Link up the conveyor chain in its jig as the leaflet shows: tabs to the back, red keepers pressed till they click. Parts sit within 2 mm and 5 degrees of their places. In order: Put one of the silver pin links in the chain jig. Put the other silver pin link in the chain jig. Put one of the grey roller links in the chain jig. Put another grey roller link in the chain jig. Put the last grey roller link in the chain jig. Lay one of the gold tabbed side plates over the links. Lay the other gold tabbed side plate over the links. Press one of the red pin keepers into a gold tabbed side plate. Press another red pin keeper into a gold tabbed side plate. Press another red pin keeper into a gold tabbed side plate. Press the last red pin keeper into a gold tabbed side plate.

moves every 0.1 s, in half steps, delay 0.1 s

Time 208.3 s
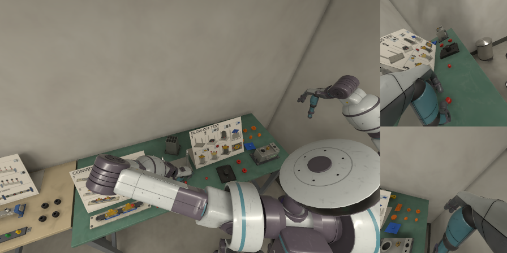C546 R676665448500600499507501600119t521486652i530630654m506630655e750671361 L495781390499600500418499443013t524465633i526419635m509446592e432635325

L500528500
L500516500500498500500
L500506500
hold
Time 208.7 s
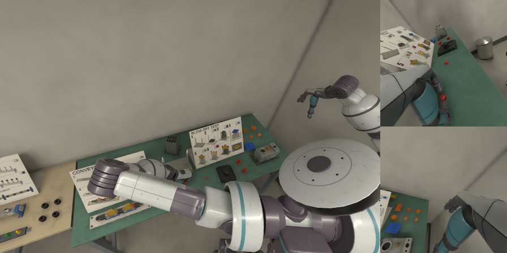C546 R676665448500600499507501600119t521486652i530630654m506630655e750671361 L496787389500600500418500442013t524465633i526419635m509446592e430641326

hold
Lt500498500i500502500
Lt500495500i501505500
hold
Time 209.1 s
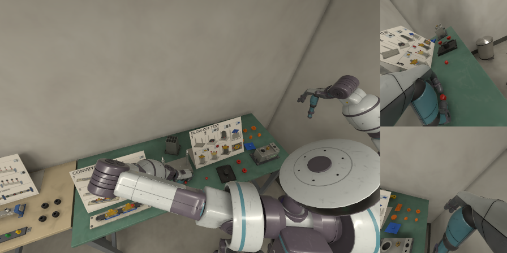C546 R676665448500600499507501600119t521486652i530630654m506630655e750671361 L495787389500600500418500442012t524464633i526419635m509446592e430641326

Li501505500
Li500505500
Li500505500
Lt499498500i500505500
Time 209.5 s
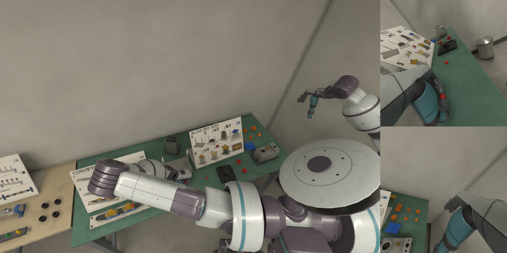C546 R676665448500600499507501600119t521486652i530630654m506630655e750671361 L495787389500600500418500442004t524460633i527426635m509446592e430641326

Lt500500499i500500499
Lt500498499i500501499m500500498
Lt501496498i501503498m500501496
Li501504498
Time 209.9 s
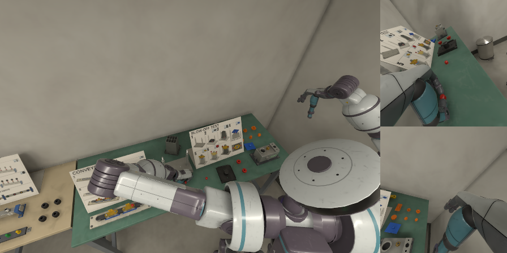C546 R676665448500600499507501600119t521486652i530630654m506630655e750671361 L495787389500600500418500442003t524460633i527427635m509446591e430641326

Lt501495498i501505498m500500496
Li501505498m500500496
Lm500500496
Lt501495499m500500496
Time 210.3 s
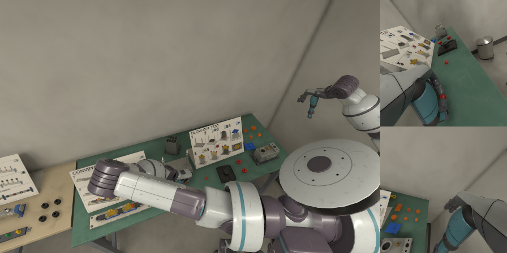C546 R676665448500600499507501600119t521486652i530630654m506630655e750671361 L495787389500600500418500442002t524459632i527428635m509446586e430641326

Lm500500496
L500494500m500500496
L497482499
L488464495500498500500m500499497
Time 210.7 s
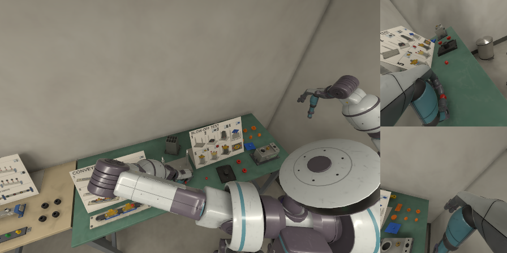C546 R676665448500600499507501600119t521486652i530630654m506630655e750671361 L495785389500600500418500442002t524459633i527428635m509446581e430640325

L474450490500496500500
L453440483500494500500
L434438473500490500500
L420442467500486500500
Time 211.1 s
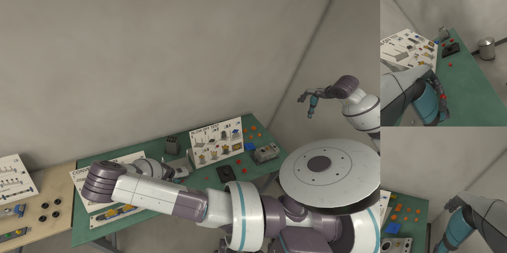C546 R676665448500600499507501600119t521486652i530630654m506630655e750671361 L489776387500600500420500440002t524459633i527428635m509445579e432632318

L410452463497484499500
L407460461497484499500
L403466458498484501500
L403472458498482501500
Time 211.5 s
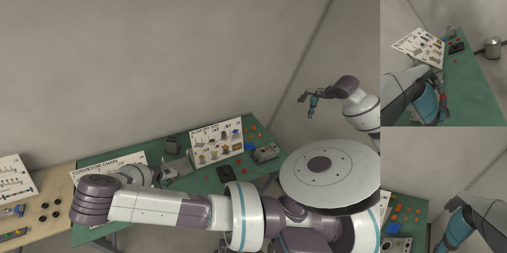C546 R676665448500600499507501600119t521486652i530630654m506630655e750671360 L471766379500600500427500431002t524459633i527428635m509445579e435623301

L404476456498482501500
L403480454500482500500
L400484453500482500500
L400490453498480501500
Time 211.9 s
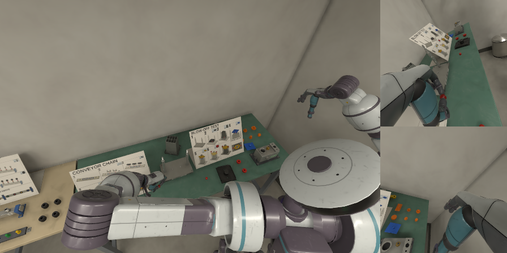C546 R676665448500600499507501600119t521486652i530630654m506630655e750671361 L449761369500600500438500422002t524459633i527428635m509445579e439618284

L400492453498480501500
L402496452498480501500
L404498451498480501500
L403504449498478501500
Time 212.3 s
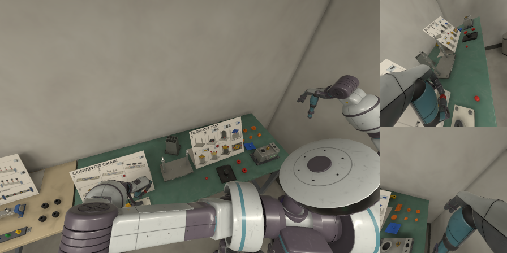C546 R676665448500600499507501600119t521486652i530630654m506630655e750671361 L429759359500600500450500414002t524459633i527428635m509445579e441617277

L403508449501478502500e502518467
L403510449501478502500e497524467
L404514448500476500500e495524475
L405518450498476501500e492526482
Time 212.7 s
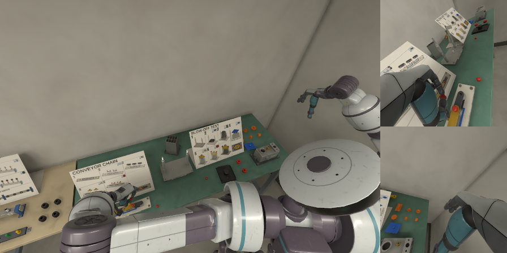C546 R676665448500600499507501600119t521486652i530630654m506630655e750671361 L409761348501600500464501407002t524459633i527428635m509445579e441621271

L407528449498476501500
L418530457499478503500
L434534464499480503500
L455532477499486503500
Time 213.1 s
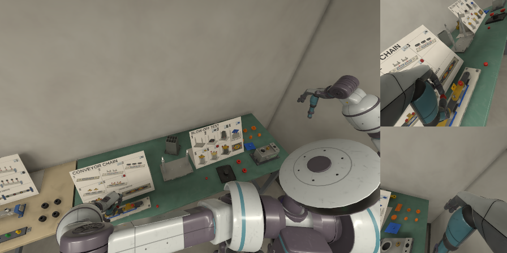C546 R676665448500600499507501600119t521486652i530630654m506630655e750671361 L392767339501600500479500402002t524459633i527428635m509445579e438628268

L477526488501492502500
L491518496
hold
L500502500498498501500
